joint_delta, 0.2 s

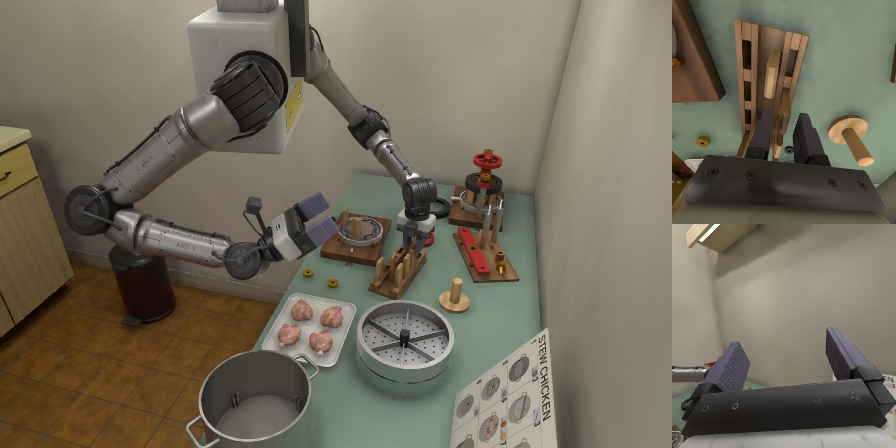R joints -59 10 25 139 -8 44 35, 199 -324 1256, 82 28 49, 28 -96 9, 94. L joints 34 23 -73 93 40 -84 131, 402 71 922, 0 0 -100, 91 -41 0, 27. Torso joints 666. Base. Camera 308 -1129 1757, -9 84 -54, 99 11 0

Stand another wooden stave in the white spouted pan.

L497497499490496507497500 B500500500
